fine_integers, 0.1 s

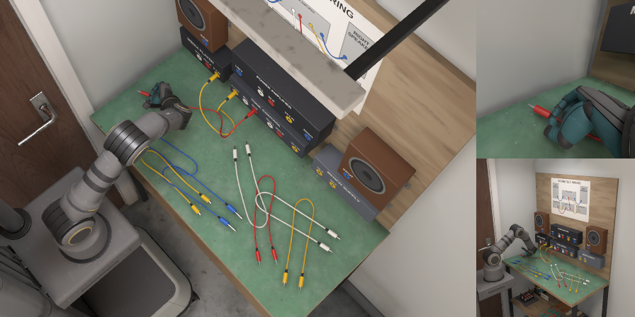R 485 246 -1, -36 58 -73, 85 53 0, 0, tips 15 29 89, 16 42 91, 6 37 58. Base. Camera 93 -588 1593, 26 28 -92, 74 -68 0
48488,24565,-119,-11785,-21425,-4670,0,1545,2874,8942,1644,4178,9070,553,3679,5785,0,0,0

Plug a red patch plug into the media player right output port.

48764,24163,1617,-11778,-21418,-4679,0,1651,4260,8296,1941,2891,8178,551,3675,5615,6,10,0
